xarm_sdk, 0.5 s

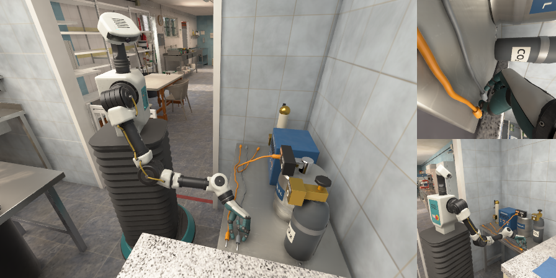R 483 -496 15, -20 -69 -70, 96 -27 0, 15, tips 15 26 124, 15 68 126, 6 44 74, -10 40 66, -21 39 59. Base. Camera 346 -941 711, 4 87 -49, 100 -6 -1
arm.set_servo_cartesian([482.9, -496.2, 15.3, 179.9, 46.0, 74.1])
arm.set_gripper_position(133)
arm.move_thumb(14.9, 25.7, 124.0)
arm.move_index(15.1, 67.9, 125.5)
arm.move_middle(6.0, 43.6, 74.2)
arm.move_ring(-9.7, 40.0, 65.8)
arm.move_little(-21.4, 39.2, 59.2)
base.move(0.0, 0.0, 0.0)

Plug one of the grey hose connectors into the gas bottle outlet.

arm.set_servo_cartesian([482.8, -496.3, 15.4, 179.9, 45.9, 74.1])
arm.set_gripper_position(40)
arm.move_thumb(15.0, 31.9, 124.0)
arm.move_index(16.2, 57.8, 125.6)
arm.move_middle(5.9, 43.8, 74.5)
arm.move_ring(-9.7, 39.9, 65.7)
arm.move_little(-20.8, 39.5, 59.1)
base.move(0.1, 0.0, 0.0)
